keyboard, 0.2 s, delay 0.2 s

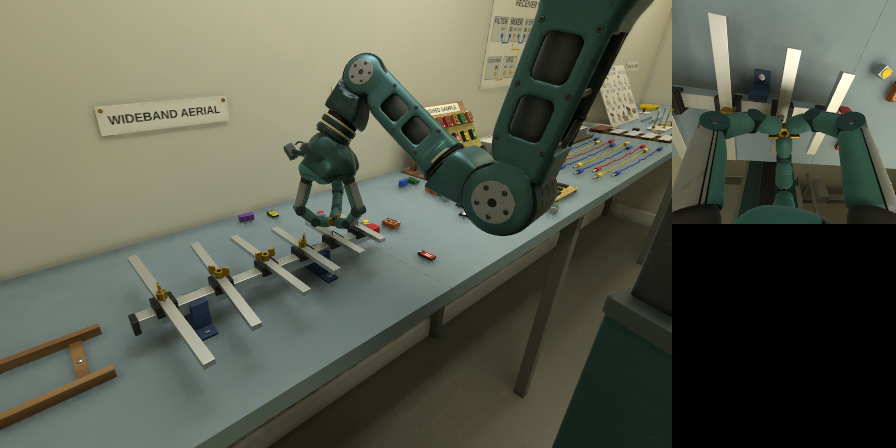R -4 288 589, 6 100 2, 94 -6 32, 8, tips 0 -11 136, 10 6 137, -13 7 137. Base. Camera 368, 0 44 90, 100 0 0

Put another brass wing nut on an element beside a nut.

> a1 f1 x8
